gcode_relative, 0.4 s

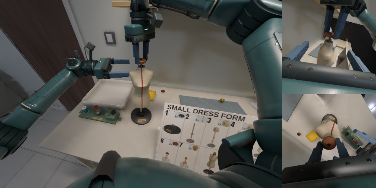R 489 -133 395, -1 -2 -100, -50 86 -1, 38. L 502 -70 363, -20 -98 -1, -98 20 0, 110. Base. Head -16 41. Camera 110 -23 547, 72 -21 -66, -28 -96 0

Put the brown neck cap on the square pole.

T1 G91 G1 X0.2 Y0.1 Z-4.1 A0.0 B0.0 C0.0 S0.3
